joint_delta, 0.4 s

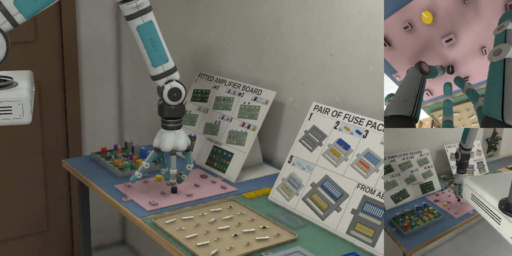R joints -2 47 111 1 22 63, 535 21 45, 0 0 -100, 49 -87 0, 25, tips 0 -20 146, 110 -36 131, 12 16 146, -12 16 146, -111 -36 131. Torso joints 761. Base. Camera 228 -1583 650, 21 94 -27, 98 -22 0

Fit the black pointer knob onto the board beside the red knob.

R499519484491497510501t500500500i503499497m500500500r500500500l497499497 B500500500
